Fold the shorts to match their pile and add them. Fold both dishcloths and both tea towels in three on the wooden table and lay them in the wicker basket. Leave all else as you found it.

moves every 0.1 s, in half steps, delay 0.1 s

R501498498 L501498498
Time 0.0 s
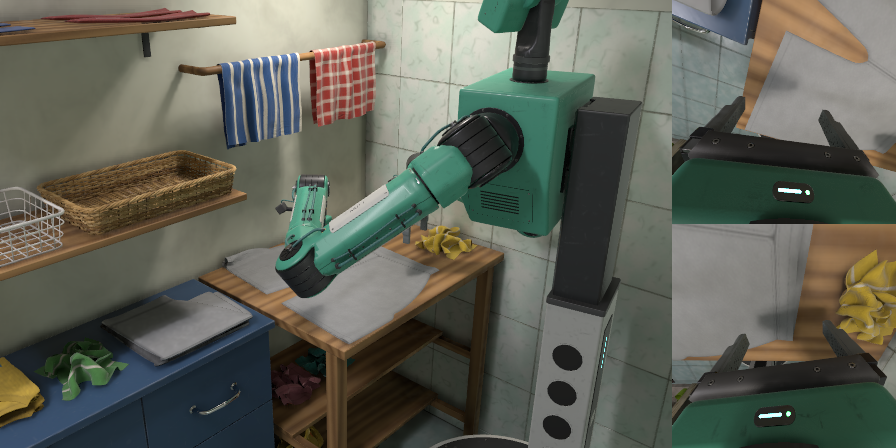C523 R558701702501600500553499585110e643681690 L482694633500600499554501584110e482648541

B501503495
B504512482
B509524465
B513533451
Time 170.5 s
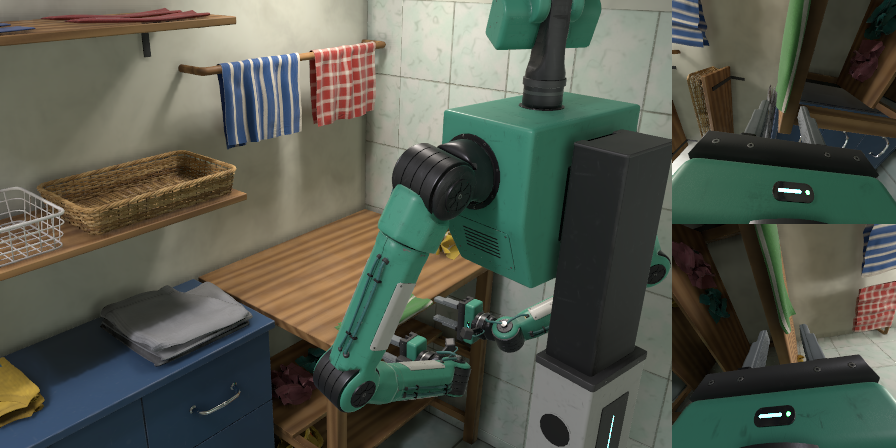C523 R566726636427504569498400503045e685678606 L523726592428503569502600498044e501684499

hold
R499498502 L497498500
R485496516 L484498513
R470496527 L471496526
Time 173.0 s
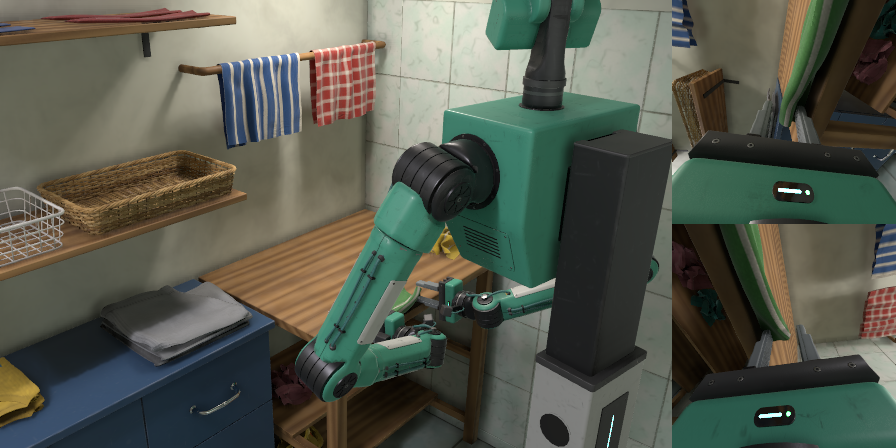C523 R554719646428510569493401507036e680679609 L511719603428510568507599493035e492681502

R507500495 L506498492
R508500493 L508500491
R506502492 L509500492
R506502492 L508500493
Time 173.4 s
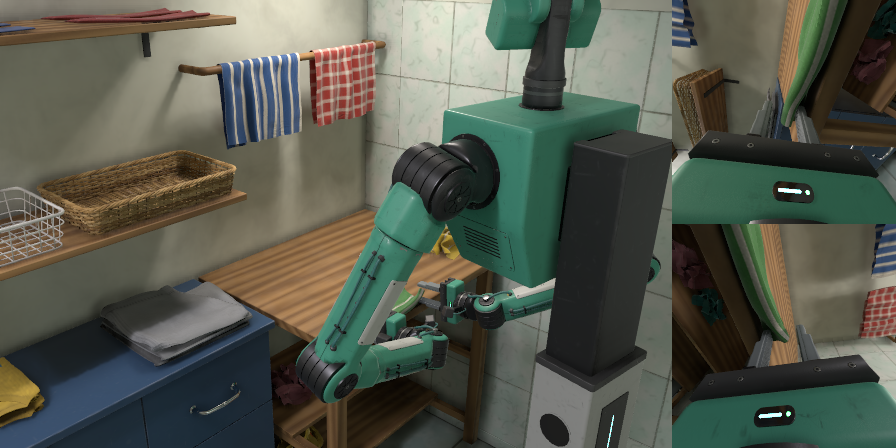C523 R556719645428510569492401507036e681679608 L512719602428510568507599493035e493681501

R506500492 L508498493
R506500492 L506498492
R505500494501498498500 L506498492
R504498495
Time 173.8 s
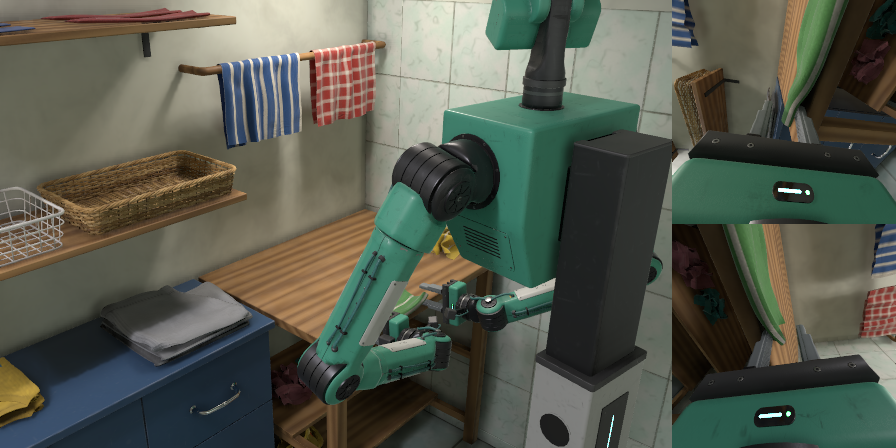C523 R557720644428511568492401507036e682678608 L514719601428510568507599493035e494681500

R501498498500500500500
hold
hold
R501502498500500500490 L501504498501500498491
R501508498500500500481 L501510498501500498483
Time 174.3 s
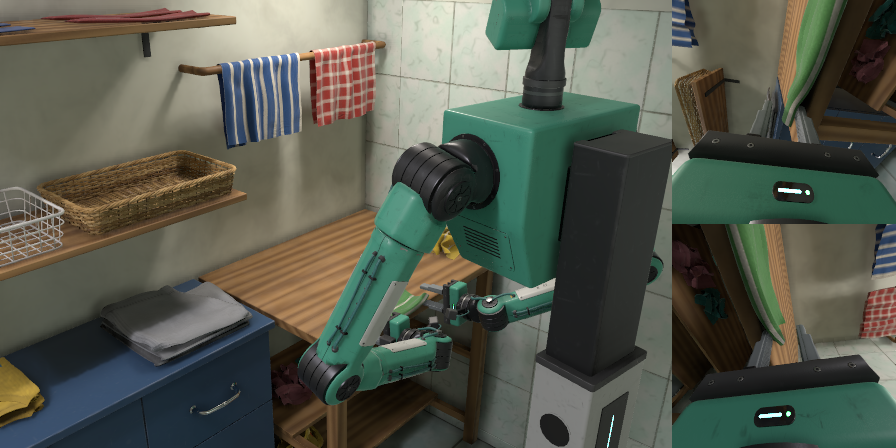C523 R557720644428511568492401507036e682678608 L514719601428510568507599493035e494681500

R500510497 L501510498
R500508497500500500492 L501508498500500500491e499500507
R501506498 L500508497
R501504498502500501495 L498506499500500500495
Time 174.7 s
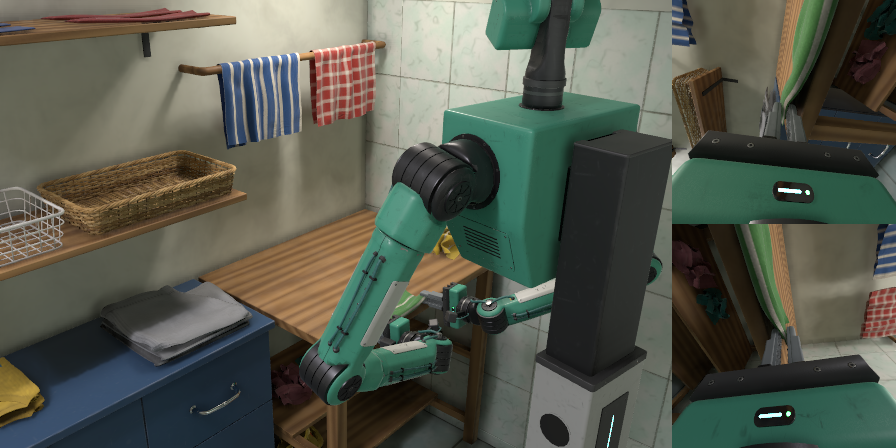C523 R557722644428511568492401507009e681679608 L514721601428511569508599493008e494681501

R501502498502500501495 L501504498
R500502500
hold
hold
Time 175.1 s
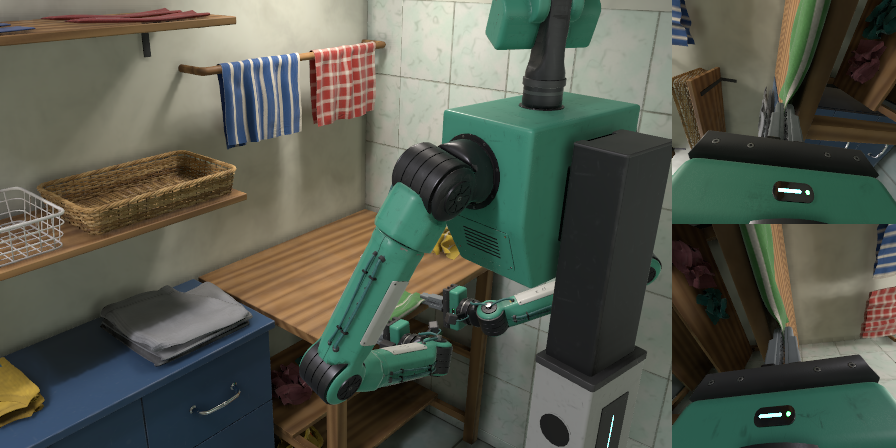C523 R557723644427510568492401507003e681679608 L514722601428511568508599493003e495682501

R501498498499500502490
hold
hold
R508502493506502505500 L508502491505500507500
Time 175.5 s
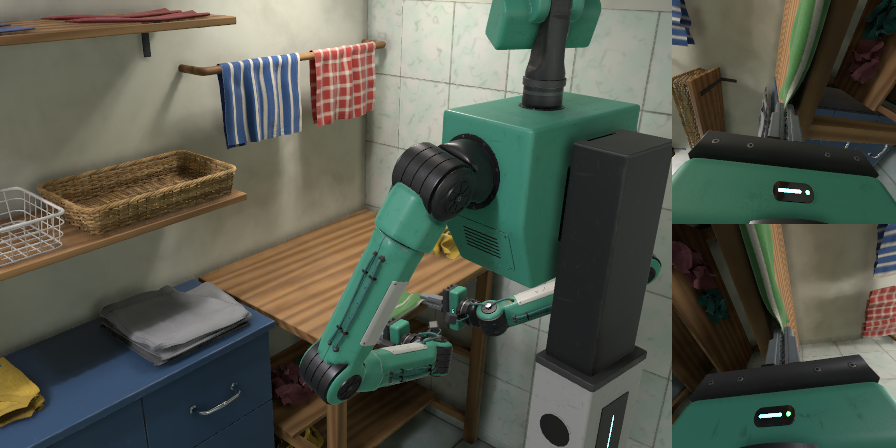C523 R557723644427510568493401507003e681679608 L514722601428511568508599493003e495682501

R516504487511502509500 L517504483511500512500
R517504483513500513500 L521506481513500513500
R515504484513500513500 L521506481511500514500
R514504486513500513500 L521506481511498514500
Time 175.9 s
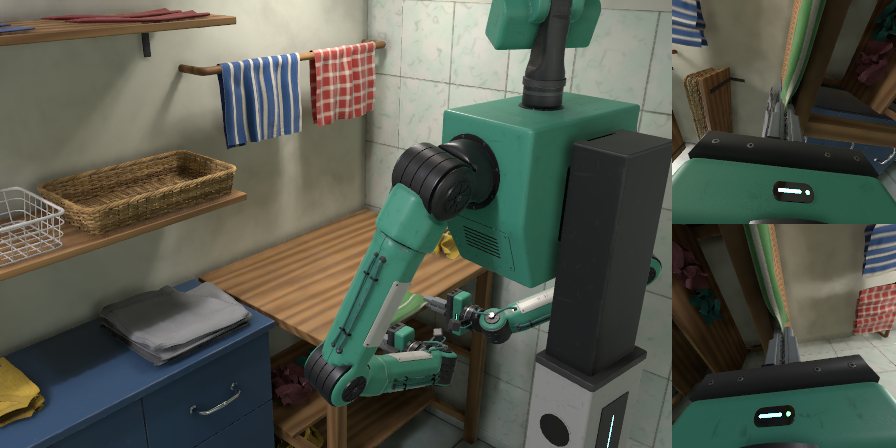C523 R560724641428500569500400500003e680679607 L517723597428500569500600501003e499683501

R515504484513500513500 L518504481513498513500
R515504484513500513500 L519504482513500513500
R513504484513500513500 L518506481511500514500
R508500491 L512502489
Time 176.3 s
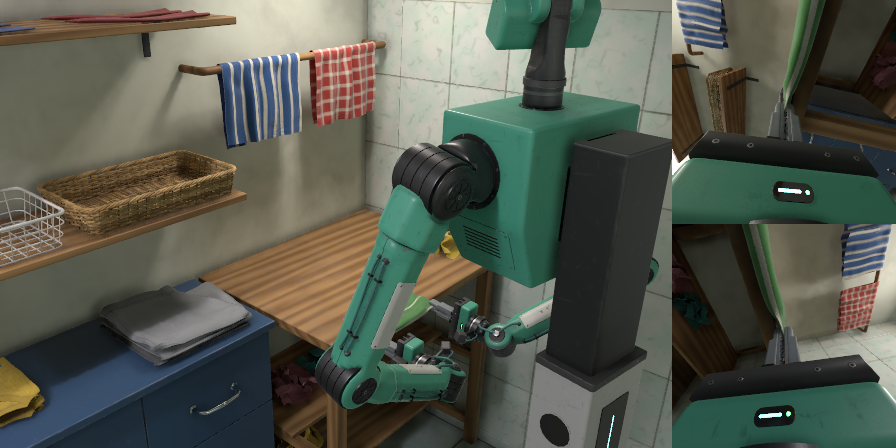C523 R563725638428486568510401490003e678681607 L521725593428486568490599510003e504685502

L504500495503500503500
hold
R501500498
L501498498
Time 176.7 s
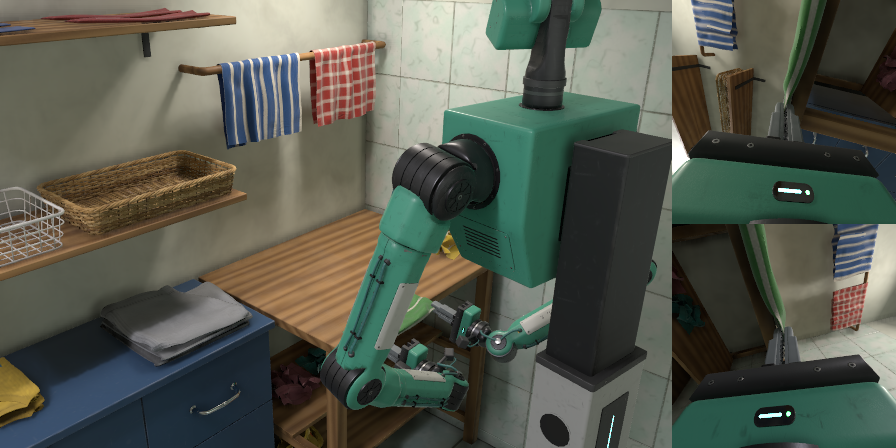C523 R564725638428483568512401488003e678681607 L522725593428482567487598512003e504686503

hold
hold
L501498498502500501512
L503498497503500503527
L503498497502500504500
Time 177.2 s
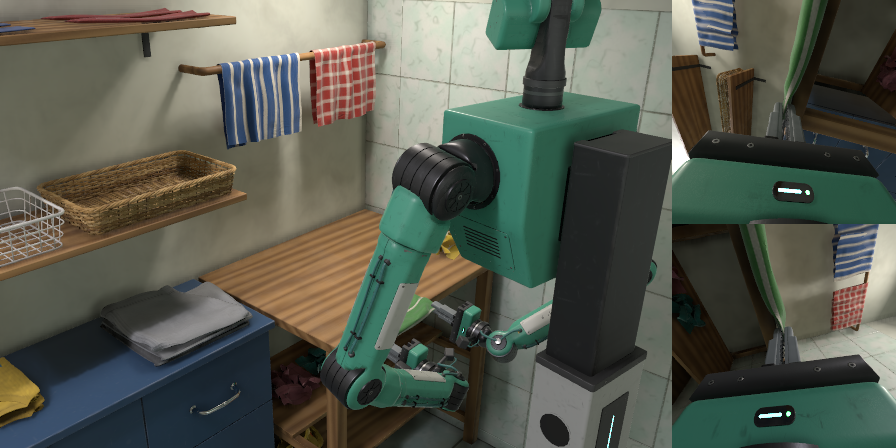C523 R564725638428483568512401488003e678681607 L523725593428481567487598513028e504686503

L501498496502500504517
L500498497503500503500
L501498498505500504513
L501500498
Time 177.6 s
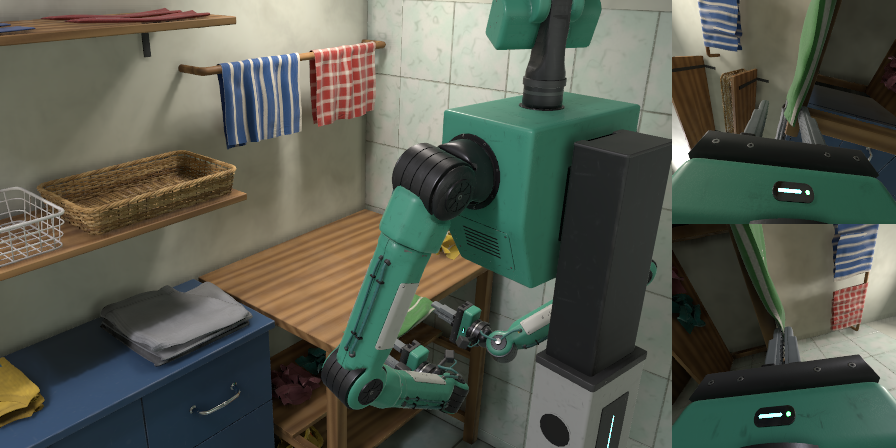C523 R564725638428483568512401488003e678681607 L523725592429478567484597515058e505686503

L501506498503500503512
L501512498502500504500
L501512498502500504500
L501508498
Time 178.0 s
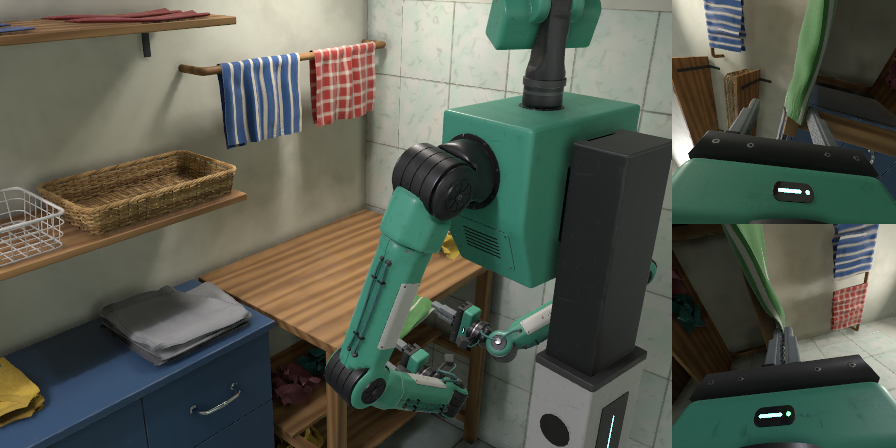C523 R564725638428483568512401488003e678681607 L523727592430475566481597517070e507687505

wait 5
L498500499
hold
hold
hold
